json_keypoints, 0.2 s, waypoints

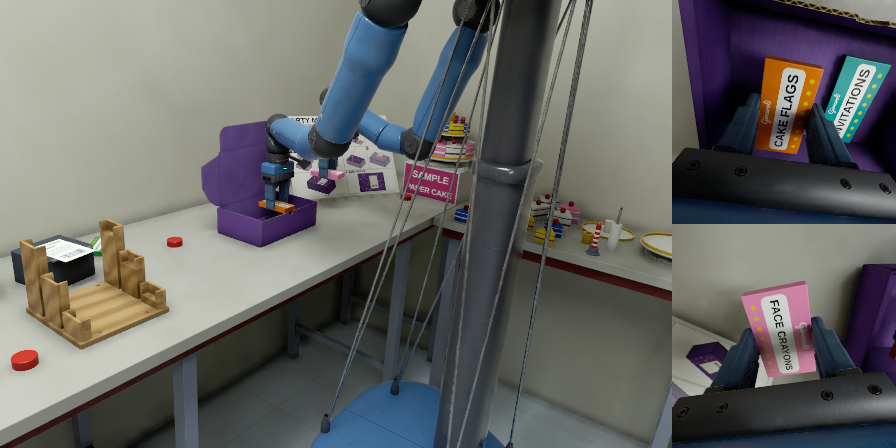R 504 -236 138, 0 -1 -100, -17 99 -1, 55. L 539 -33 70, -1 0 -100, 0 100 0, 48. Camera -442 1144 559, 52 -79 -34, -82 -56 6
{"right": {"points": [503.8, -235.3, 258.1, 510.2, -272.8, 138.4, 497.5, -199.3, 137.9]}, "left": {"points": [539.9, -33.8, 189.7, 539.2, 0.9, 69.9, 539.2, -67.4, 69.6]}}

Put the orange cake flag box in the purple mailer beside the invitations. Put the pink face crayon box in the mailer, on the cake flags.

{"right": {"points": [503.6, -235.4, 258.3, 509.7, -271.6, 138.5, 497.4, -200.8, 138.1]}, "left": {"points": [538.7, -34.2, 153.4, 538.6, -1.1, 33.4, 538.6, -66.7, 33.3]}}
